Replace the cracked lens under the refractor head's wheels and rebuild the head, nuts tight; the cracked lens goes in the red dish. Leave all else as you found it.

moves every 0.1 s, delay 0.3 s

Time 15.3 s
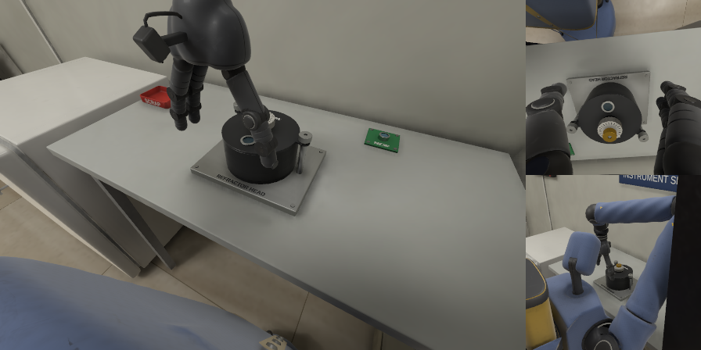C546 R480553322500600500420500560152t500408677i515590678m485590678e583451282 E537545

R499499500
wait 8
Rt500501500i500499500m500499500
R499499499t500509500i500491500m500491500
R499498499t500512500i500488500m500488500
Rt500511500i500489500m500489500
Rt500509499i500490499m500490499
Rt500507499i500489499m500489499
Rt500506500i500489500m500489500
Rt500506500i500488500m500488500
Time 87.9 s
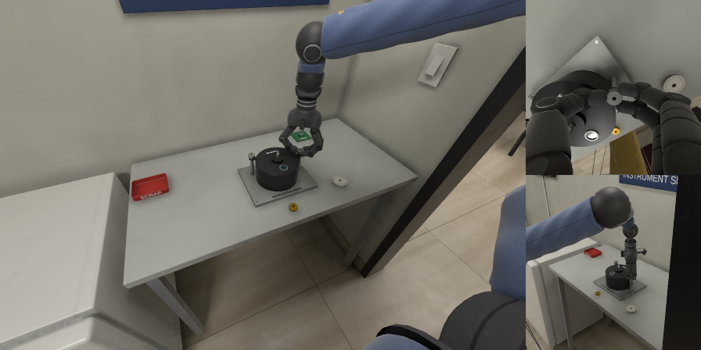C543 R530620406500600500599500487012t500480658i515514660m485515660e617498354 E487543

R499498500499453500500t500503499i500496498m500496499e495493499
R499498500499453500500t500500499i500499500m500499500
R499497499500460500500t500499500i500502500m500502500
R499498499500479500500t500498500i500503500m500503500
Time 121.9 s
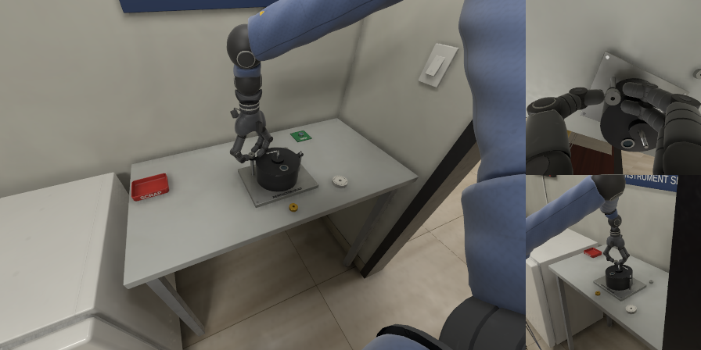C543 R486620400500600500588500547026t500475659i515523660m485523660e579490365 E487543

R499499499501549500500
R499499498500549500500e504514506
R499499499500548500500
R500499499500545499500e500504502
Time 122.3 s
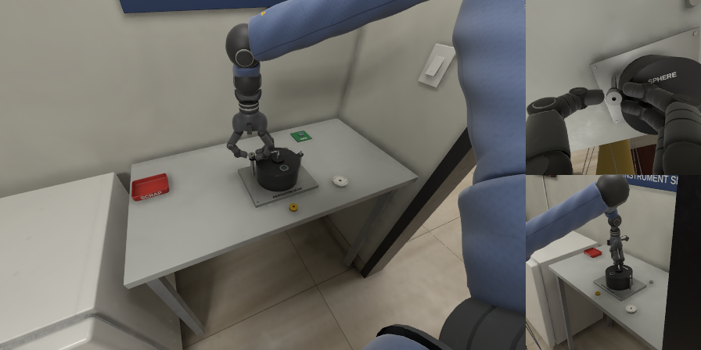C543 R486620401500600500599500483026t500475659i515523660m485523660e583496368 E487543

R499499499500544499500
R498497499501545500500e502508503
R500499499501547500500
R501499499500548500500e504512504
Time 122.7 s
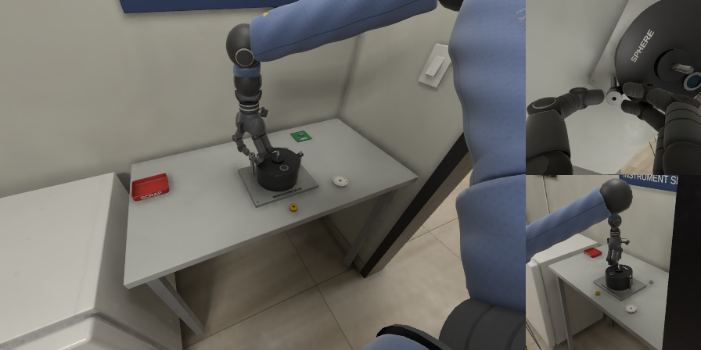C543 R486620401500600500563500422026t500475659i515523660m485523660e583499369 E487543

R500499499500547500500
R500499498500547500500
R499499498500547500500e503513505
R500499499500547499500
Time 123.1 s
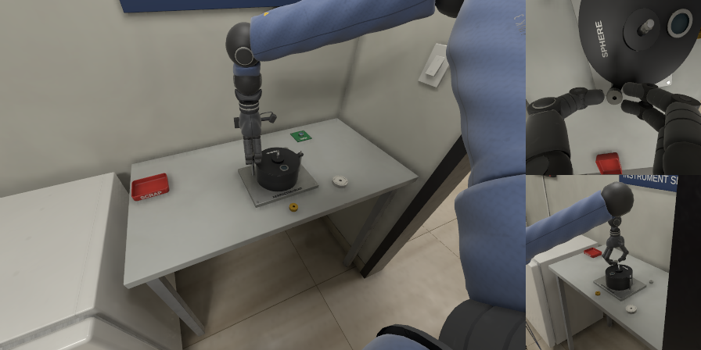C543 R486620401500600500497500400026t500475659i515523660m485523660e585503370 E487543

R499499499501547499500e501510504
R499499498501547500500
R499498498500546500500e504511503
R500499498500546500500t500503500i500497500m500497500
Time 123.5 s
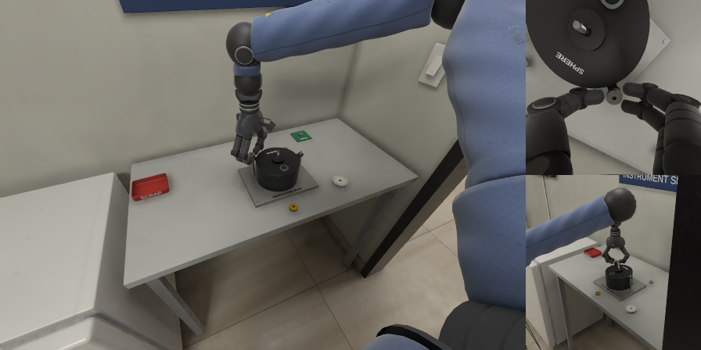C543 R486620401500600500426500433026t500475659i515523660m485523660e586508372 E487543

R500499498500547500500t500505500i500495500m500495500e502510503
R499499498500547500500
R499499498500545500500t500504500i500495500m500495500e501506502
R499499498501544500500t500498500i500495500m500495500e498493498
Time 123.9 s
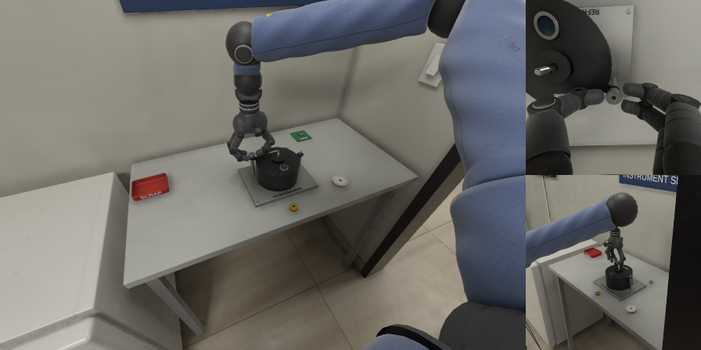C543 R486620400500600500401500489023t500476659i515522660m485522660e588511373 E487543

R498497499501537499500i500495500m500495500
R499498499500519500500t500500499i500499500m500501500e499499500
R500499499500505500500t500505498i500500499m500499499
Rt500508497i500499498m500497498
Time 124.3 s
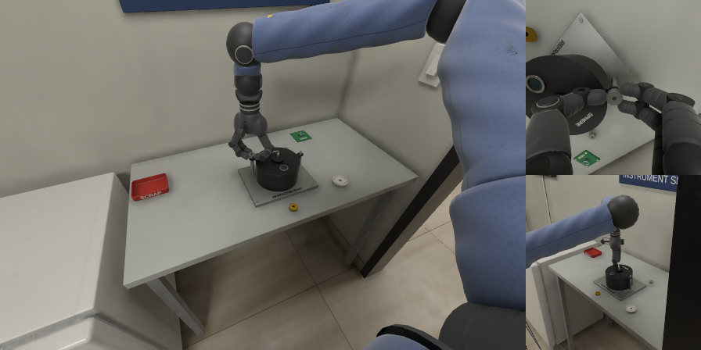C543 R486620400500600500415500553016t500478659i515516660m485517660e587511373 E487543

Rt500506497
R499498499500493500500t500505497i500496498m500496498
R499498500500474500500t500506497m500496498
R499498500500459500500i500495498m500496498e498494498
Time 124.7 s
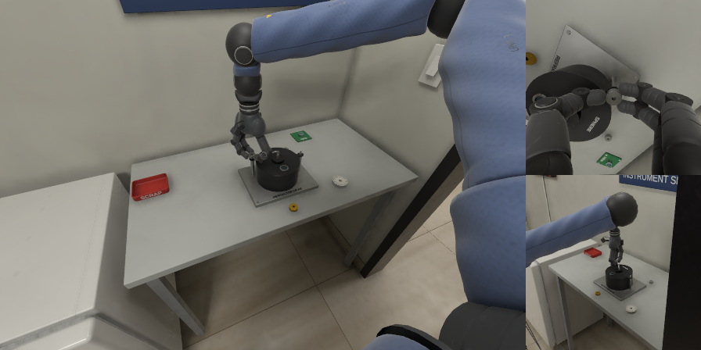C543 R486620400500600500421500562014t500479658i515516660m485516660e587510373 E487543

R499498499500454500500m500496498
R499498499499453500500t500507497i500494498m500495498e497492497
R499498500499452500500t500509496i500493497m500494497
R498498500500453500500e496490497
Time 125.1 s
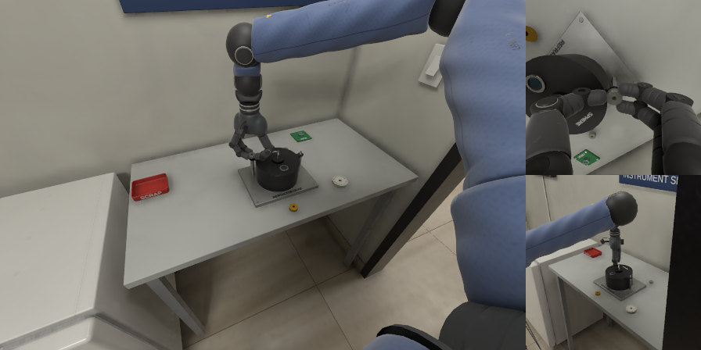C543 R486620400500600500401500515013t500480658i515516659m485515659e587508372 E487543

R498498499500453500500
R499498499500453500500
R499498499500453500500e497491497
R499498499500452500500
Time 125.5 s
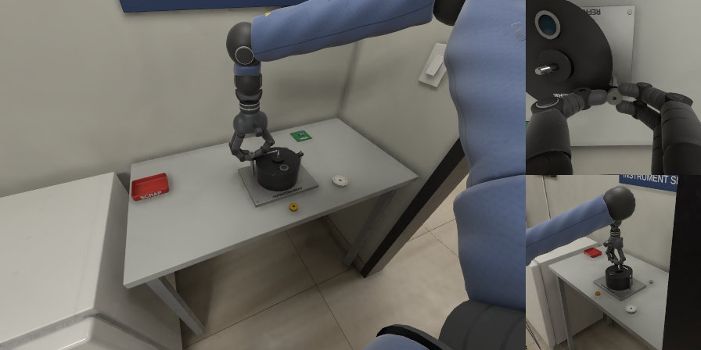C543 R486620401500600500416500446012t500480658i515515660m485515659e585503370 E487543

R498498499500451500500
R499498499500450500500e494490496
R499498499500451500500
R499498499500451500500e494489496
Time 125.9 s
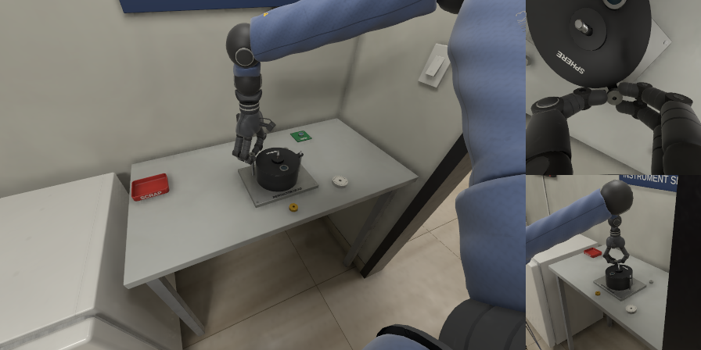C543 R486620401500600500464500407012t500480658i515516660m485515659e584499369 E487543

R499498499500451500500
R499498499500452500500
R499498499500451500500e494489495
R499498499500451500500
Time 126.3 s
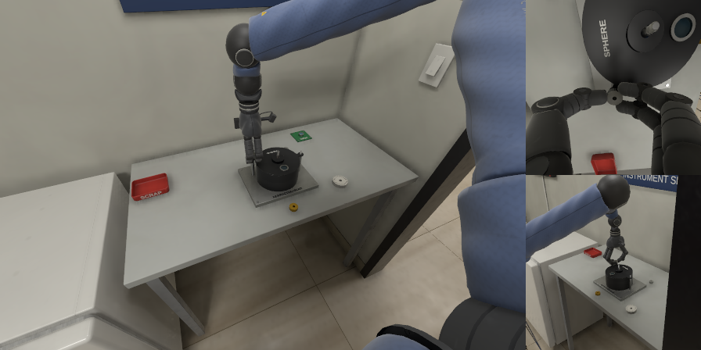C543 R486620401500600500546500411012t500480658i515516660m485515659e581493367 E487543

R499498499500451500500e493488495
R500498499500450500500
R500498499500451500500
R500499499499451500500e492489494
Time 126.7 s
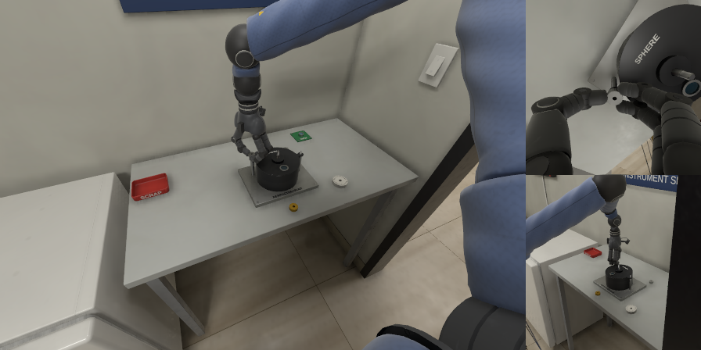C543 R486620401500600500594500466012t500480658i515516660m485515659e578487364 E487543

R500498499499451500500
R500498499500451500500
R500498499500451500500e491488494
R500497499500451500500
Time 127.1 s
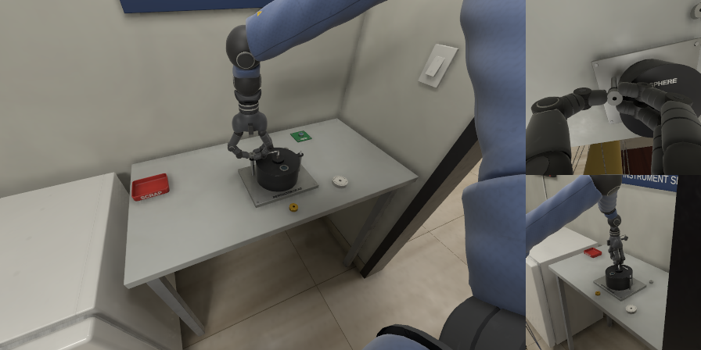C543 R486620400500600500592500540012t500480658i515515660m485515659e574481361 E487543

R500496500500452500500
R500496500500464500500e493491494
R500497500500484500500e496496497
hold
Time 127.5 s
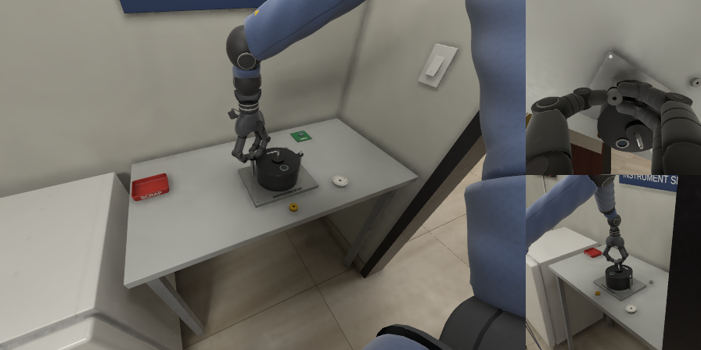C543 R486620400500600500549500587012t500480658i515515660m485515659e570476358 E487543

hold
R499492500e507506504
R499483500500502500500e515510505
R497471499500510500500e520513506
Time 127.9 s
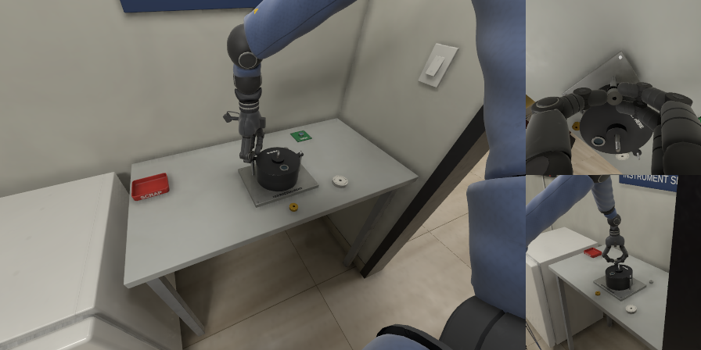C543 R486619400500600500527500596012t500480658i515515660m485515659e569474357 E487543

R491464498500518500500e512508503
R476467499500524500500
R459475500500527500500
R449489500500528499500
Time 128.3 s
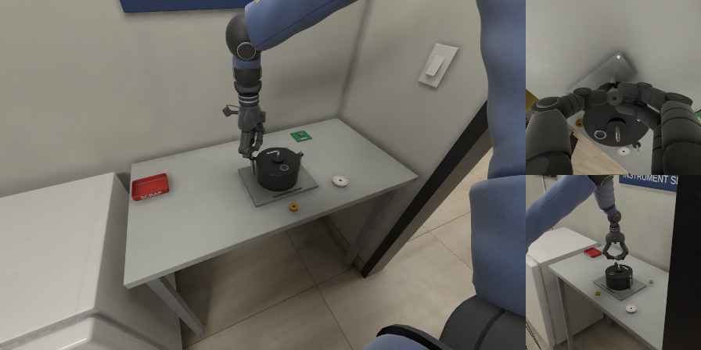C543 R485611400500600500536500593012t500480658i515515660m485515659e576477357 E487543

R447500501500529499500
R448507501500528500500
R450510501500528501500
R451512500501528501500e457521513
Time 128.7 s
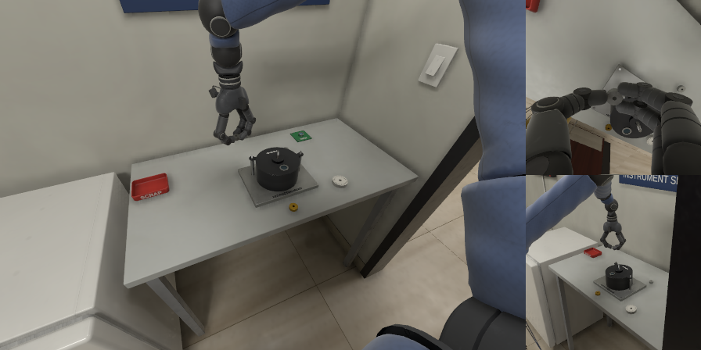C543 R465603401500600500574500567012t500480658i515515660m485515659e560479362 E487543

R450515499501528500500e455522511
R450518499501528500500e455527512
R452522500501528500500t500508497i500492496m500494498e458531512
R458528501501528501500e462534512
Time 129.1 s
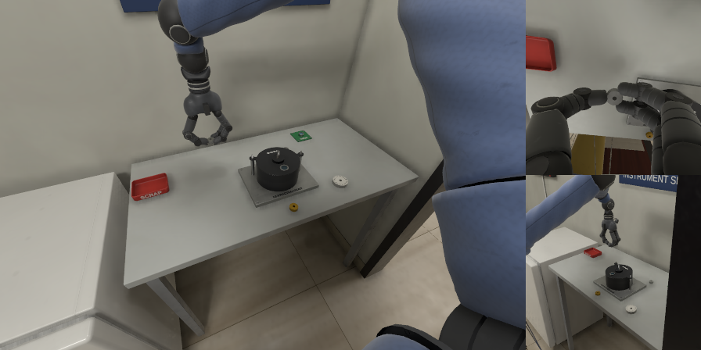C543 R446607402500600500594500535012t500480658i515515660m485515659e541487367 E487543

R463533500501528501500
R472540499501529501500
R481545499501527500500
R490544499501521500500
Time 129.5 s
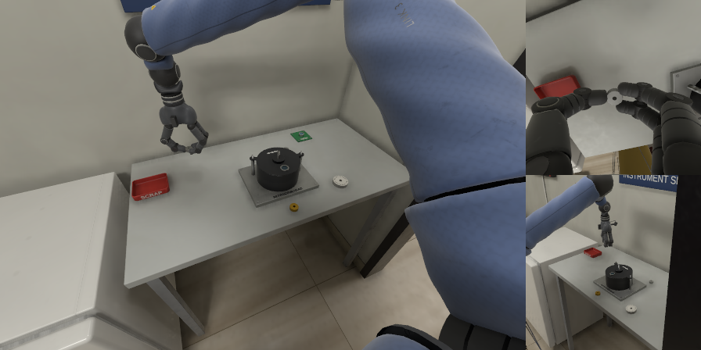C543 R427619403500600499600500493012t500480659i515515660m485515660e524501372 E487543

R496538499501514501500
R500526498501507501500
R501515498t500506497i500494497m500496498
R500506499t500502499i500498499m500498499
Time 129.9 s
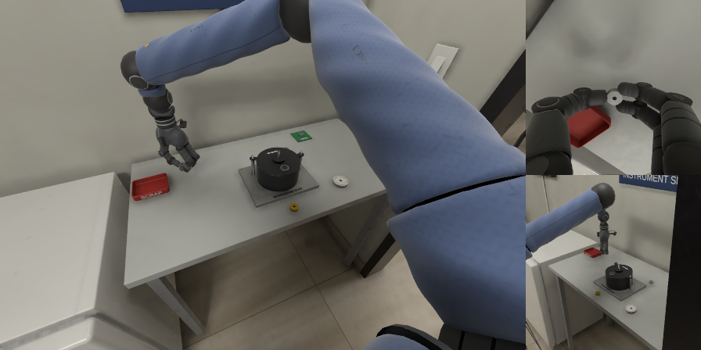C543 R419638403501600499591499458012t500480659i515515660m485515660e519517376 E487543

R499502499t500499500i500501500m500501500
Rt500498500i500502500m500502500
Rt500497500i500503500m500503500
Rt500496500i500504500m500504500
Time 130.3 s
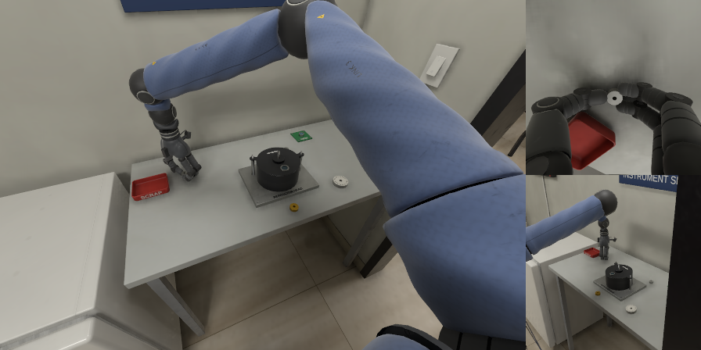C543 R419645403500600500589500454014t500479659i515516660m485516660e518521377 E487543

Rt500495500i500507500m500507500
Rt500498500i500505500
Rm500503500
Rt500502500i500501500
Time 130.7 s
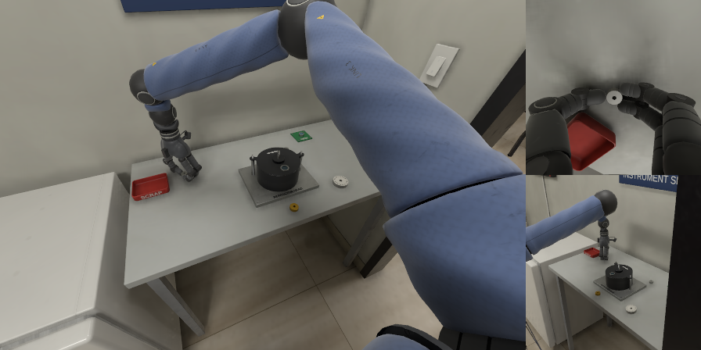C543 R419645403500600500589500454023t500475659i515521660m485520660e519521377 E487543

R500492499t500493500i500508500m500508500
R500481499500501500500t500491500i500509500m500509500
R508470499500507500500
R521464498500516499500e523482499
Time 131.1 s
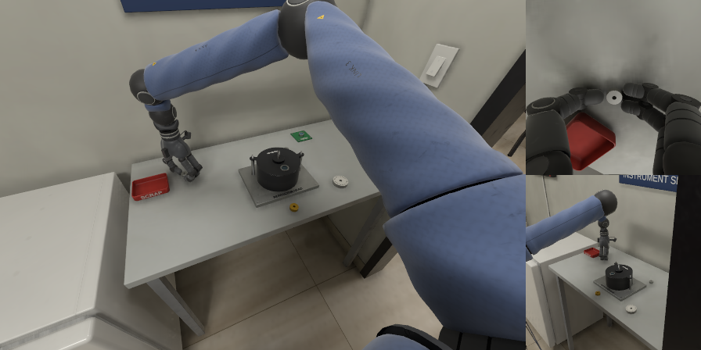C543 R419644403500600500589500454028t500474659i515525660m485525660e519520377 E487543

R533463497500521500500e534480500
R540466497500522500500e539474497
R543469497500522500500e539473495
R543469496499522499500e540480496
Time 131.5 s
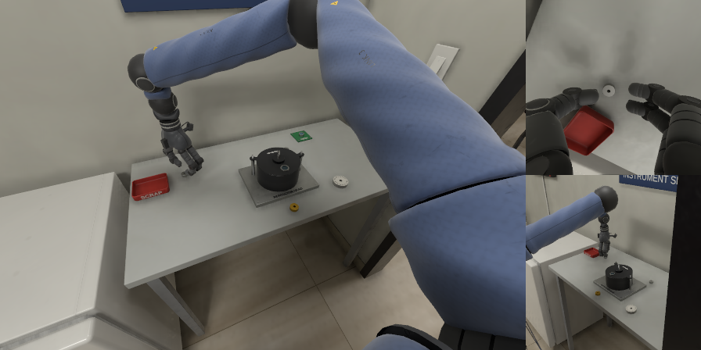C543 R426631402500600500581500441044t500466659i515532660m485532660e530511377 E487543

R543470497499522499500e539476492
R543470498499522499500e538473488
R543469496499522499500e540479489
R544469496500522499500e541483489
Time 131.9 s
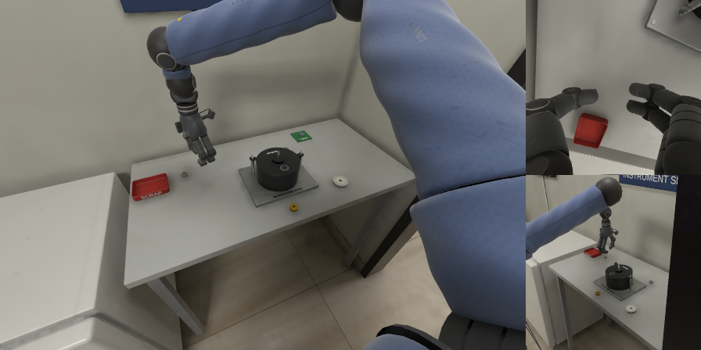C543 R447617401499600500553501415044t500466659i515533660m485532660e548500373 E487543

R544469497500522499500e538476483
R544470497499522499500e538477482
R544471496499522499500e541486485
R546474497500522499500e539484481
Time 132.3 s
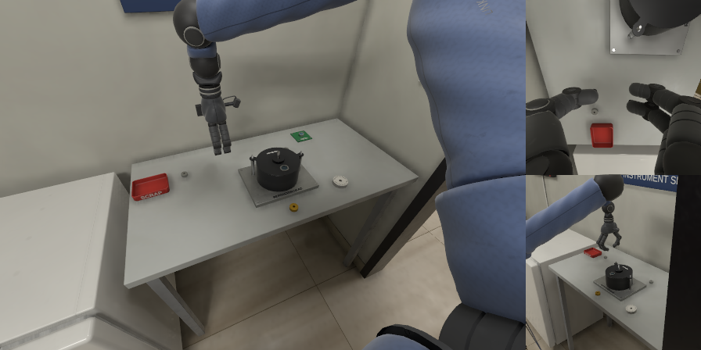C543 R466603400499600501521501402044t500466659i515533660m485532660e567489367 E487543

R548478497500522499500e538482477
R549481496499522499500e542490480
R549493496499522499500e543503487
R547508497500522499500e542513493
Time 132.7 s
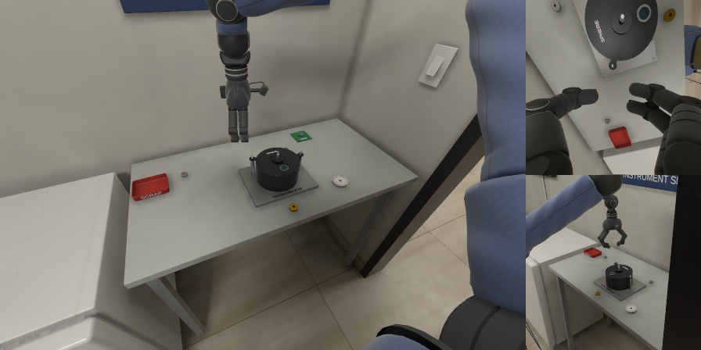C543 R487592399500600501488500401044t500466659i515533660m485532660e585480357 E487543

R537526497500522499500e533522501
R521540498500521499500e519527509
R508548498500518499500e507529515
R502548498500512499500e501529517
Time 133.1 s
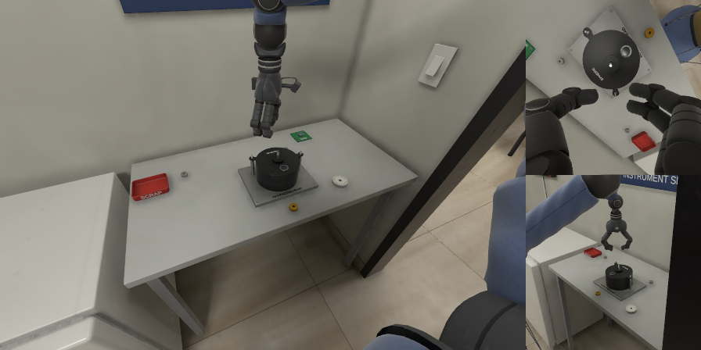C543 R505594398499600500459500409044t500466659i515533660m485532660e603485354 E487543

R500539498500506500500e501524513
R500528498t500499500i500499500m500499500e501518509
R500515498t500503500i500495500m500495500
hold
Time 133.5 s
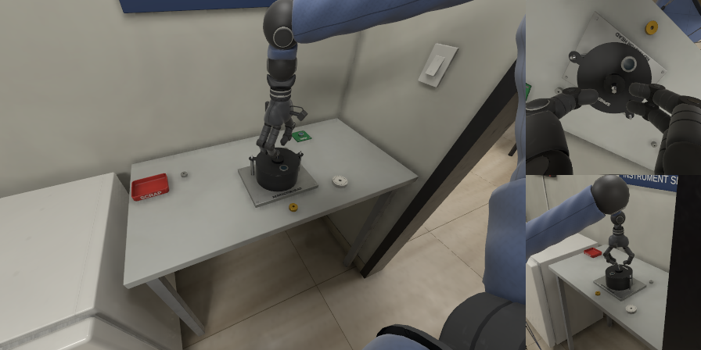C543 R509614397501600499439500421044t500466659i515533660m485532660e604496359 E487543

R499499499i500495500m500495500
Rt500505500i500495500m500501500
Rt500501500i500499500m500499500
Rt500505497i500496498m500496498
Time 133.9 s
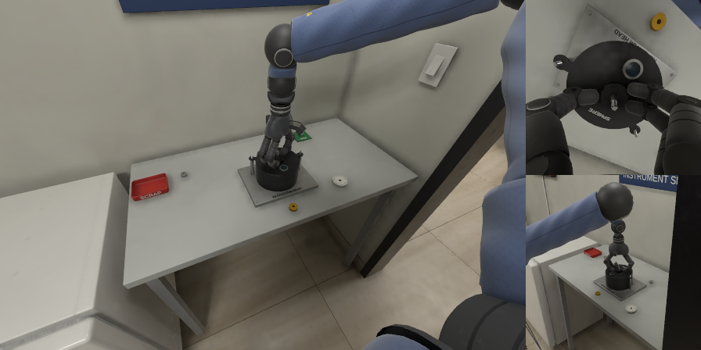C543 R509621397500600500438500421038t500468659i515529660m485529660e604498361 E487543

Rt500509496i500493497m500491497
Rt500506497i500495497m500494498
Rt500507497i500494497
Ri500494497m500494498
Rt500509497i500492498m500493498
Rm500492498
Rt500510496i500491497m500492497
R499494499
R499487499m500491497
R499477499t500511495i500490496
